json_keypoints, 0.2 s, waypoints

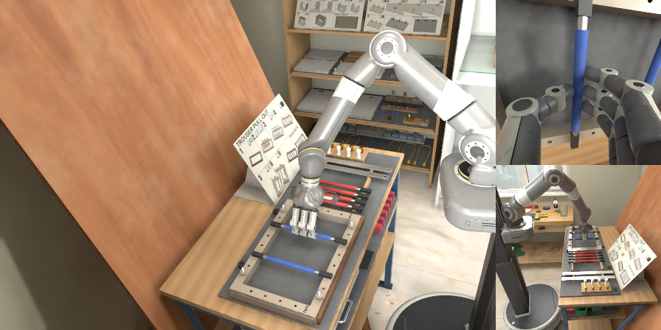R 581 60 927, 6 25 -97, 22 94 26, 11, tips 0 -18 175, 30 16 178, 0 16 178, -30 16 178. Base. Camera 372 1226 2060, 26 -78 -58, -97 -23 -12
{"arm": {"points": [574.0, 30.0, 1042.8, 577.8, 45.5, 922.9, 584.7, 74.5, 930.8], "thumb": [0.0, -18.4, 175.2], "index": [30.3, 16.3, 177.8], "middle": [0.0, 15.7, 178.2], "ring": [-30.3, 15.7, 177.8]}, "base": [0.0, 0.0, 0.000]}

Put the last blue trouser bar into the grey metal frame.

{"arm": {"points": [574.1, 30.0, 1035.7, 577.7, 44.7, 915.5, 585.0, 75.2, 923.9], "thumb": [0.0, -20.4, 175.2], "index": [30.3, 18.3, 177.8], "middle": [0.0, 17.7, 178.2], "ring": [-30.3, 17.7, 177.8]}}
